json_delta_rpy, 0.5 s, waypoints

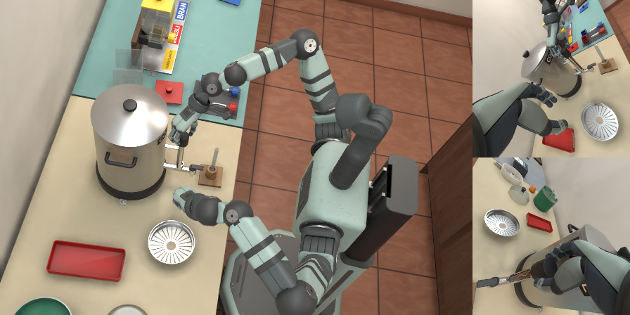R 518 -84 260, -1 0 -100, 64 76 0, 39, tips 13 14 105, 20 65 106, 5 65 105, -8 34 55. L 447 184 342, 0 0 -100, -70 71 -1, 36, tips 13 -15 105, 20 -63 105, 5 -64 105, -9 -34 56. Base. Camera 392 804 1612, -3 -54 -84, -97 -19 15

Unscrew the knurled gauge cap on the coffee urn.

{"right": {"position": {"x": 1.6, "y": 2.4, "z": 0.0}, "rotation": {"roll": -0.1, "pitch": -0.2, "yaw": -62.5}, "thumb": {"thumb_x": -0.5, "thumb_y": -0.4, "thumb_z": 0.0}, "index": {"index_x": 0.0, "index_y": 0.1, "index_z": 0.0}, "middle": {"middle_x": 0.0, "middle_y": 0.1, "middle_z": 0.0}, "ring": {"ring_x": 0.0, "ring_y": 0.1, "ring_z": 0.9}}, "left": {"position": {"x": 0.3, "y": 0.8, "z": -0.7}, "rotation": {"roll": 0.0, "pitch": 0.0, "yaw": 0.2}, "thumb": {"thumb_x": 0.2, "thumb_y": -0.3, "thumb_z": 0.0}, "index": {"index_x": 0.2, "index_y": -0.6, "index_z": 0.2}, "middle": {"middle_x": 0.0, "middle_y": -0.8, "middle_z": 0.1}, "ring": {"ring_x": 0.0, "ring_y": 0.0, "ring_z": 0.2}}, "base": {"forward": -0.5, "left": 0.1, "turn_left": 0.0}}
